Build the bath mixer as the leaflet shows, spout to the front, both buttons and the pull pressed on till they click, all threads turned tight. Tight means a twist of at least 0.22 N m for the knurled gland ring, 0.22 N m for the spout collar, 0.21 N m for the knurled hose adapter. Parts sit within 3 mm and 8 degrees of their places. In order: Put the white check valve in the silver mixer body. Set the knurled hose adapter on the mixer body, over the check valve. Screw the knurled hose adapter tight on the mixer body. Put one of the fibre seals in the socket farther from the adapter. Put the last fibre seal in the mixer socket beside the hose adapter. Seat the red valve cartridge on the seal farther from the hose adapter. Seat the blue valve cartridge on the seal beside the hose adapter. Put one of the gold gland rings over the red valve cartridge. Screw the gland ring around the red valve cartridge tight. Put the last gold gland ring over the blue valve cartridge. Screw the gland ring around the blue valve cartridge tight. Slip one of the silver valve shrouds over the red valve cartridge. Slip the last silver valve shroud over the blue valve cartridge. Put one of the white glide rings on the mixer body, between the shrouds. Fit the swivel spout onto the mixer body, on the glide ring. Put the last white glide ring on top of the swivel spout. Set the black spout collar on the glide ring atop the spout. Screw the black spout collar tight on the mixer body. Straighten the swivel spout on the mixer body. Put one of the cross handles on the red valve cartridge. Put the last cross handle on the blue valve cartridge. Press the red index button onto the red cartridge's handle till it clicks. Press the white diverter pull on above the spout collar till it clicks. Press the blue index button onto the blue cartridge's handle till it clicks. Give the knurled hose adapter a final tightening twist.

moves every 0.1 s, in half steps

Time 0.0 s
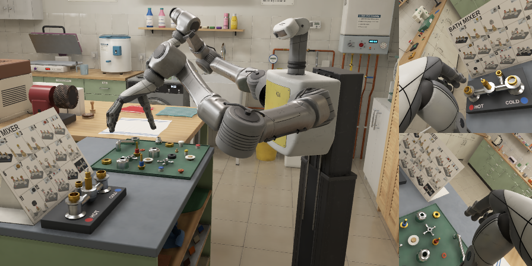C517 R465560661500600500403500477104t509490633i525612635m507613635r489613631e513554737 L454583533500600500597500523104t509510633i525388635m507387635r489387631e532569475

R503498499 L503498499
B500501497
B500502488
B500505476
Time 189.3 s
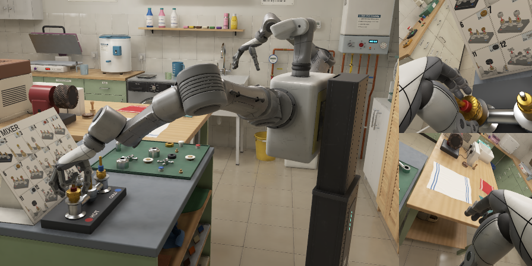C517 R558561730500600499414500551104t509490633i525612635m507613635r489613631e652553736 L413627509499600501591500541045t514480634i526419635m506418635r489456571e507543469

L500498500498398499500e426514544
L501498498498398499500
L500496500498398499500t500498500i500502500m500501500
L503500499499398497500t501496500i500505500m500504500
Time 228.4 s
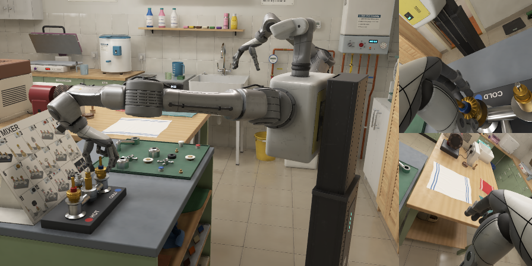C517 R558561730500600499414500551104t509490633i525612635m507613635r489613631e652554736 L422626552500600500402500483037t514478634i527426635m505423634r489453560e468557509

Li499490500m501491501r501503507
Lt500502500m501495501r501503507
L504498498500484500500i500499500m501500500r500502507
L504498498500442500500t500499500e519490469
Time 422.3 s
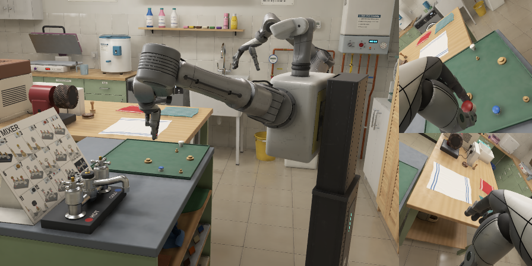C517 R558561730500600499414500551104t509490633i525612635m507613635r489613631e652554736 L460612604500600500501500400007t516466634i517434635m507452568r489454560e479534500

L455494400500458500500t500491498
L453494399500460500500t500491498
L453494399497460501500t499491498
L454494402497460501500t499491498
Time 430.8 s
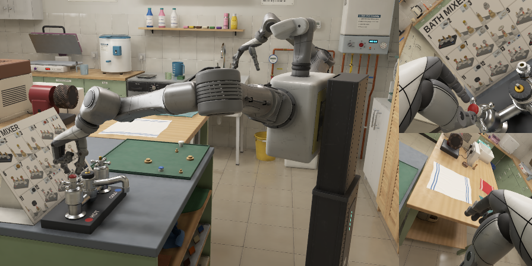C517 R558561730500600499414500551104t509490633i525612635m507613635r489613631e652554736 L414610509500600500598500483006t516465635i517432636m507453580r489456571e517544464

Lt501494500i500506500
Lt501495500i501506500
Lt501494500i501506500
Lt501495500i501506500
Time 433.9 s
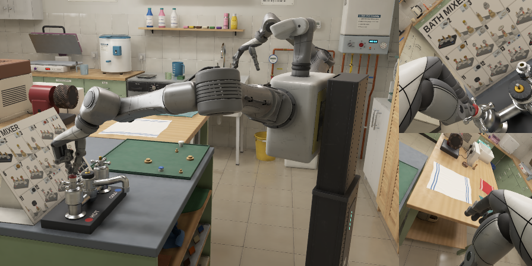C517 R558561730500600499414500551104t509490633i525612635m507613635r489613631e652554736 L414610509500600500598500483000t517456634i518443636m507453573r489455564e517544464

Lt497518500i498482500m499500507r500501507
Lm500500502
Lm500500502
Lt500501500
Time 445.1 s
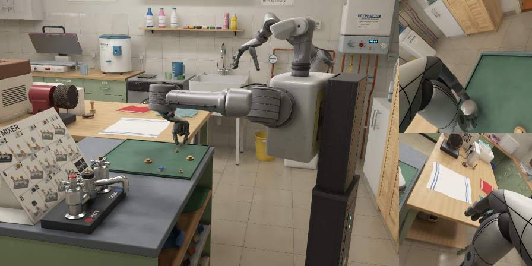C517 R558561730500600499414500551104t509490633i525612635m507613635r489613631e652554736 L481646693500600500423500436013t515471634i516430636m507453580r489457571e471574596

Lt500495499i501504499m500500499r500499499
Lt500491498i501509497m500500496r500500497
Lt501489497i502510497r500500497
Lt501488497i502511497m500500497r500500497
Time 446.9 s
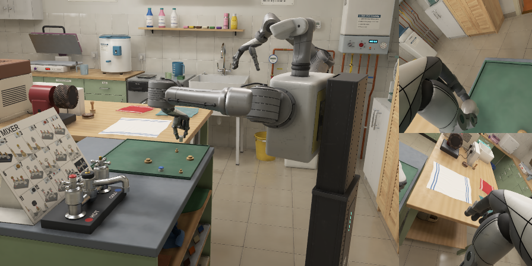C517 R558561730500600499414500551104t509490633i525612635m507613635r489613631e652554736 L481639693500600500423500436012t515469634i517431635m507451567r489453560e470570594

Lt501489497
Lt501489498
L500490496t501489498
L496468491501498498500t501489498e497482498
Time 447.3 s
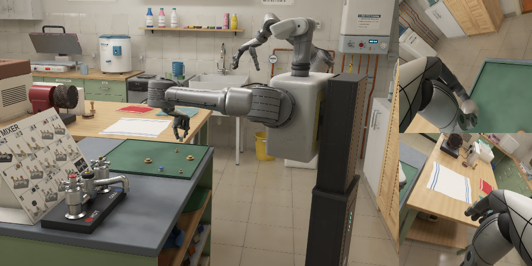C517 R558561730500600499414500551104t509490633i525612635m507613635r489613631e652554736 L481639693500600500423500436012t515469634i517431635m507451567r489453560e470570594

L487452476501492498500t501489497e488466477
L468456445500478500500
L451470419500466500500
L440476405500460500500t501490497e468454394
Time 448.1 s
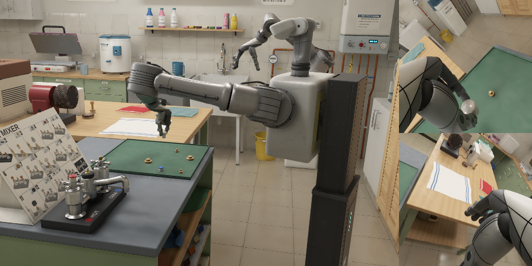C517 R558561730500600499414500551104t509490633i525612635m507613635r489613631e652554736 L462626663500600501459500409012t515469634i517431635m507451567r489453560e461551558

L446476404500460500500t501489498e508456406
L449476403500460500500t501489497e513460409
L450478404500462500500e517462417
L453478404498462499500e523462420
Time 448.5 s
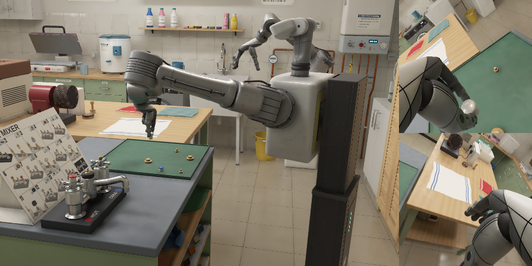C517 R558561730500600499414500551104t509490633i525612635m507613635r489613631e652554736 L450621643500600501488501401012t515469634i517431635m507451567r489453560e463541537

L456478403498460499500t501490497
L457476401500460500500t501490497
L459476398500460500500t501489497
L462478397500460500500t501489497
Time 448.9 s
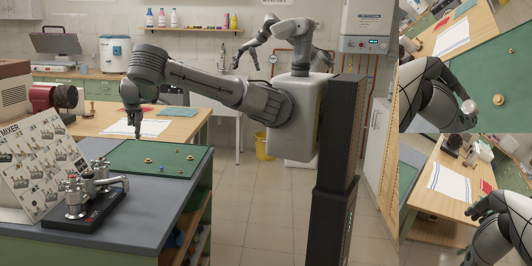C517 R558561730500600499414500551104t509490633i525612635m507613635r489613631e652554736 L440617622500600501518501402012t515469634i517431635m507451567r489453560e470536518

L463478398500460500500t501489498e537492424
L465478399497460501500t501489498e539494428
L468476399497460501500t501489497e541500429
L469476397500460500500t501489497e545504429
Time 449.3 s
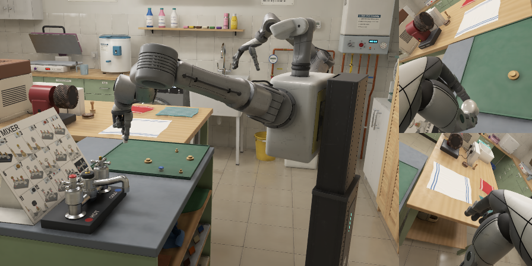C517 R558561730500600499414500551104t509490633i525612635m507613635r489613631e652554736 L432612600500600500546501411012t515469634i517431635m507451567r489453560e479535500

L472478396500460500500t501489497e547504435
L475478394498460499500t501490497
L477478395498462499500t501490497
L477478395499462502500t501489497
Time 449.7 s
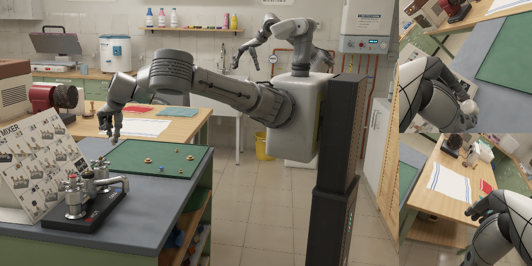C517 R558561730500600499414500551104t509490633i525612635m507613635r489613631e652554736 L426607578500600501570501429012t515469634i517431635m507451567r489453560e490536485

L480478394499460502500t501489498
L483476394498460499500t501489498
L484478395498462499500t501489498
L485478393497462501500t501489497
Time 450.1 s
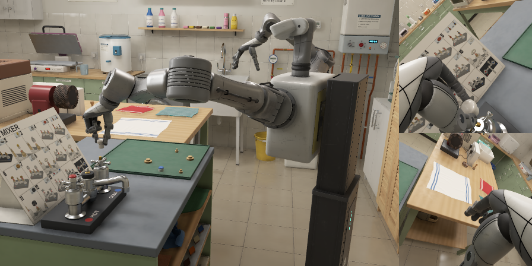C517 R558561730500600499414500551104t509490633i525612635m507613635r489613631e652554736 L421603555500600501588501453012t515469634i517431635m507451567r489453560e501540474

L486480396497462501500t501489497
L485482397498462499500t501489497
L487494410500466500500t501489497
L494524445500478500500t501489497
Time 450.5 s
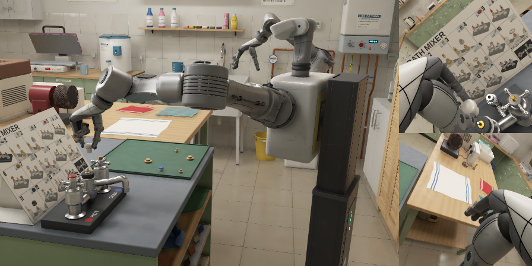C517 R558561730500600499414500551104t509490633i525612635m507613635r489613631e652554736 L418600534500600501598501478012t515469634i517431635m507451567r489453560e510542468

L497546477t501490497
L500542496497498501500t501490497
L502528501t501489497
L503516499t501489497
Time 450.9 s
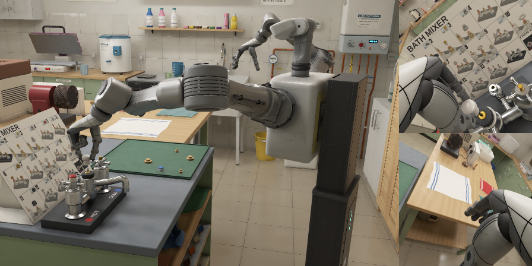C517 R558561730500600499414501551104t509490633i525612635m507613635r489613631e652554736 L417608531500600500598500483012t515469634i517431635m507451567r489453560e510542468

L503510499t501489498
L503504499t501489498
Lt501489497
Lt501489497
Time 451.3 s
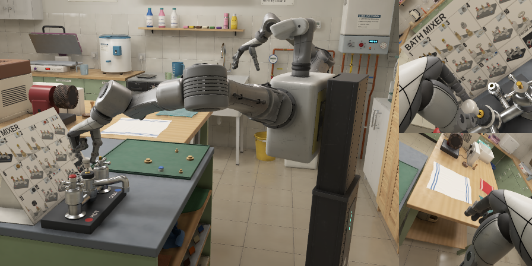C517 R558561730500600499414500551104t509490633i525612635m507613635r489613631e652554736 L418610531499600500598501483012t515469634i517431635m507451567r489453560e510542468

Lt501489497
Lt501489497
Lt501489497
L502498501t501490497
Lt501490497
L502498501t501489497
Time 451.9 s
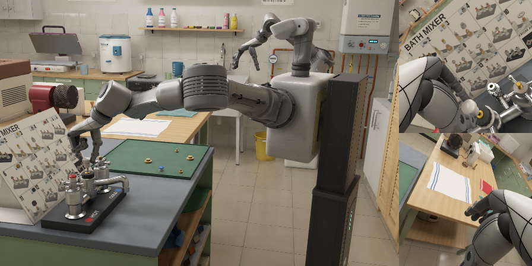C517 R558561730500600499414500551104t509490633i525612635m507613635r489613631e652554736 L417610531499600500598501482012t515469634i517431635m507451567r489453560e509542468

Lt501489498
Lt500489498
Lt501489498
L501500498501500498500t501489497
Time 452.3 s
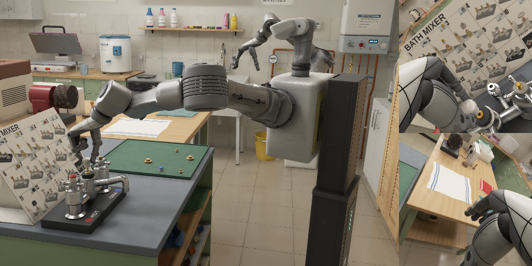C517 R558561730500600499414500551104t509490633i525612635m507613635r489613631e652554736 L417610531500600500598500482012t515469634i517431635m507451567r489453560e509542468

L501504498503500495500t501489497
L500506500503500495500t501489497
L501506498t501489497
L503504499t501489497
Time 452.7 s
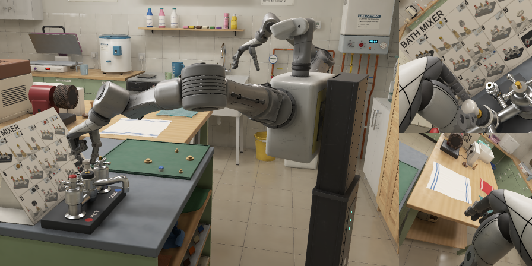C517 R558561730500600499414500551104t509490633i525612635m507613635r489613631e652554736 L417611531502600501598498482012t515469634i517431635m507451567r489453560e509542469

L503502499t501489497
Lt500489497
Lt500489497
Lt501489497
L503502499t502481494i503519493m500500501r500501501
L503510499t502476492i504524491
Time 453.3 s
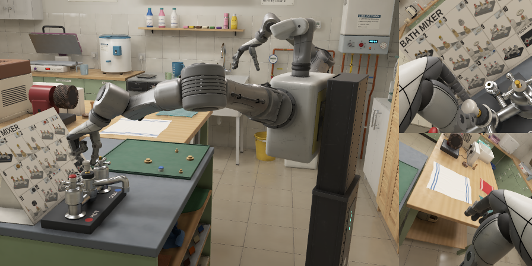C517 R558561730500600499414500551104t509490633i525612635m507613635r489613631e652554736 L417612531502600501598498483011t515469634i517432635m507451568r489453560e509542469

L501514498t502476492
L500514500t502475492i504525491
L503512499t502475492
L503516499t502475491i503524491m500500499
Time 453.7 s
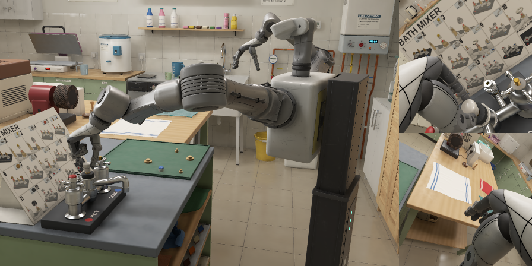C517 R558561730500600499414500551104t509490633i525612635m507613635r489613631e652554736 L417614531502600501598499482011t515469634i517432635m507451568r489454561e508542469

L501518498t502475491r500499499
Lt502475492
L501516498t502475492
Lt502475492
Lt502475492
L501512498t502475492
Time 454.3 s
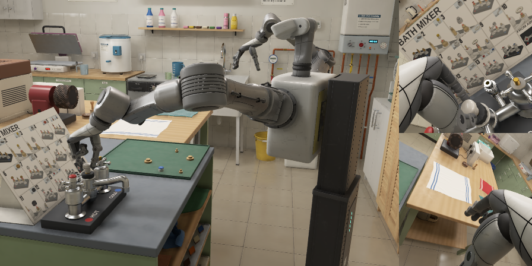C517 R558561730500600499414500551104t509490633i525612635m507613635r489613631e652554736 L417614531502600501598499482011t515469634i516433635m507451567r489453560e508542469

L501506498t502475492
L501500498t502475492
L503496499t502475492
L503494499t502474492
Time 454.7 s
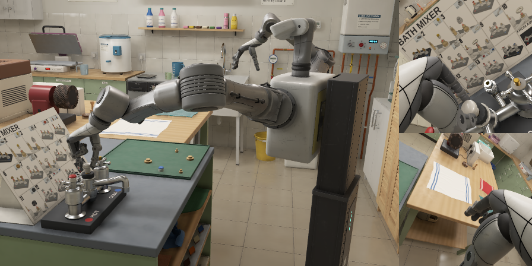C517 R558561730500600499414500551104t509490633i525612635m507613635r489613631e652554736 L417614531502600501598498482011t515469634i516433635m507451567r489453560e508543469

Lt502474491
Lt502474491
Lt502474491
Lt502477492i504521492
Lt501489497i502510497
L503494499t500501500i499500500
Li499500500
Li500499500
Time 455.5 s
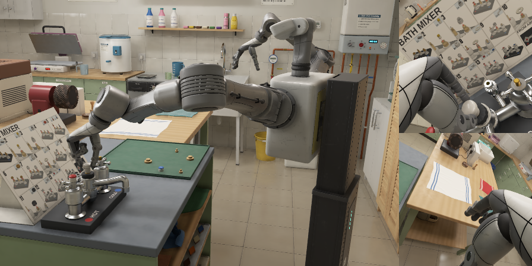C517 R558561730500600499414500551104t509490633i525612635m507613635r489613631e652554736 L417614531502600501598498482014t515471634i516431636m507451567r489453560e508542469

Lt500501500
Lt500502500i500499500
Lt499505500i500494500m500500502r500501502
Li500493500r500502505
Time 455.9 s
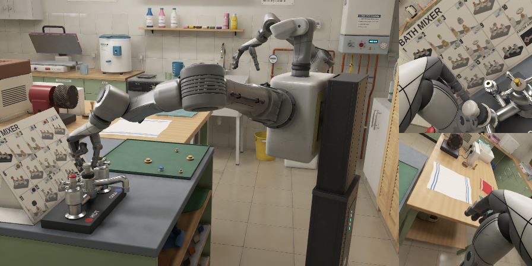C517 R558561730500600499414500551104t509490633i525612635m507613635r489613631e652554736 L417613531502600501598498482019t514474634i516427636m507451568r489454561e508542469

Lt500502500i500495500m500502508r500501506
Lm500502508r500501506
Lm500501508r500501505
Lm500500502r500502505
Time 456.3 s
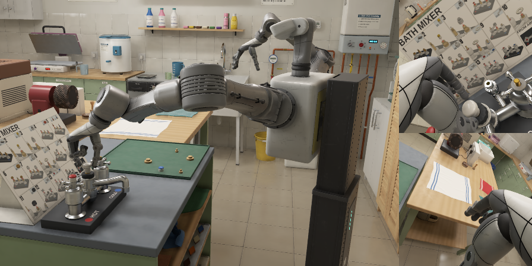C517 R558561730500600499414500551104t509490633i525612635m507613635r489613631e652554736 L417613531502600501598498482021t514475634i516424636m507453577r489456569e508542469

Lm499500502
Lm499500502
hold
Lm500499502
hold
L503480499
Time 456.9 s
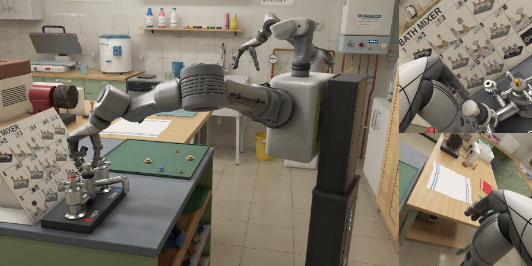C517 R558561730500600499414500551104t509490633i525612635m507613635r489613631e652554736 L417613531502600501598498482021t514475634i517423636m507453580r489457571e508542469

L503452502500502500500
L511442516500514500500
L524446538500530500500t500499500i500501500
L537476559500546500500t500498500i500502500
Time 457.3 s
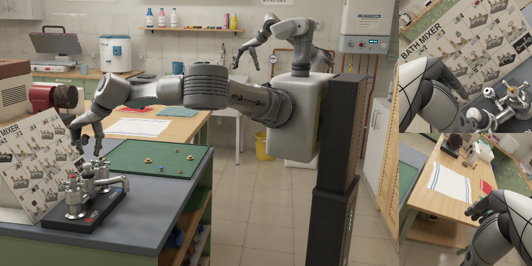C517 R558561730500600499414500551104t509490633i525612635m507613635r489613631e652554736 L420603535502600501596498472021t514475634i517423636m507453580r489457571e510542468

L543510575500558500500t501492498i501509498m500500499r500500499
L548532583500564500500t500498500i499502500m500501500r500500501
L549538586502566501500t500495499i500505499m500500499r500500499
L550538587503568499500t499503501i499497501m500500501r500500501
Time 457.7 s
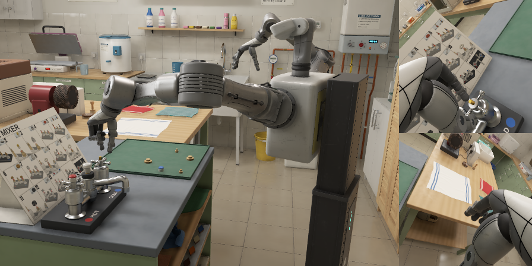C517 R558561730500600499414501551104t509490633i525612635m507613635r489613631e652554736 L429608552502600500574498432014t515471634i517428635m507453580r489457571e506541471

L552538585503568499500e455486536
L552538585503566499500
L550536587502566501500t500501500
L552540585500566500500
